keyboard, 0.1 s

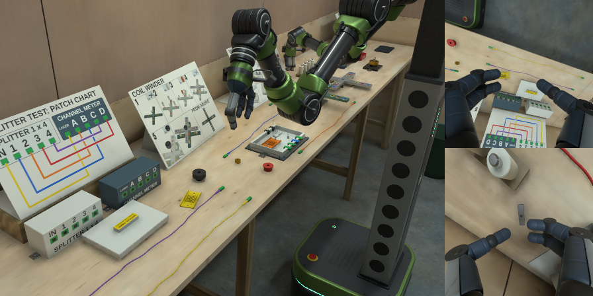R 377 732 2316, -2 99 16, 16 16 -97, 24, tips 0 -21 129, 12 20 131, -12 20 131. L 47 443 967, 0 100 0, -35 0 -94, 54, tips 0 36 134, 12 -35 135, -12 -35 136. Base. Camera 785, 1 47 88, 100 -2 0

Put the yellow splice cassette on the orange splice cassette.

R> f1 x1
